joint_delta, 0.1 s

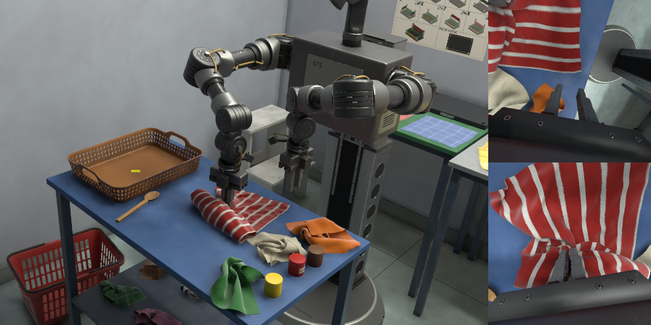R joints 93 7 -112 88 -69 4 160, 521 -67 35, 0 0 -100, -20 98 0, 7. L joints 103 5 -108 127 -69 0 119, 362 60 97, 0 0 -100, -100 1 0, 28. Torso joints 707. Base. Camera 1591 918 947, -67 -58 -47, -68 73 7

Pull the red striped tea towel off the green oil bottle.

R503496503499497504503501 L500500500500500500500500 B500500500
